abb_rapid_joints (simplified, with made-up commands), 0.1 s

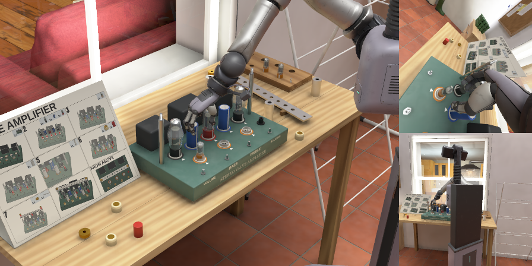R joints 127 5 33 94 89 17 -115, 551 51 155, 0 0 -100, 88 47 0, 41, tips 13 12 104, 19 66 105, 5 65 105, -8 35 50. Torso joints 817. Base. Camera 493 1513 1080, 4 -84 -54, -100 -6 2
MoveAbsJ [126.6,4.7,33.2,94.5,89.2,16.8,-114.9], v10, fine, tool0;
g_MoveTo 41.0;
Set_thumb [12.6,12.0,104.1];
Set_index [19.4,65.8,105.2];
Set_middle [4.7,65.3,105.0];
Set_ring [-8.3,35.3,50.2];
Set_torso [817.0];
Set_base [0.0,0.0,0.0];

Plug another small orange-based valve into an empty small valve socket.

MoveAbsJ [136.9,11.9,29.2,104.1,89.1,20.3,-108.5], v500, fine, tool0;
g_MoveTo 44.8;
Set_thumb [12.7,10.8,104.0];
Set_index [19.4,68.2,105.0];
Set_middle [5.7,68.3,105.0];
Set_ring [-8.3,34.5,53.7];
Set_base [0.1,0.0,0.0];
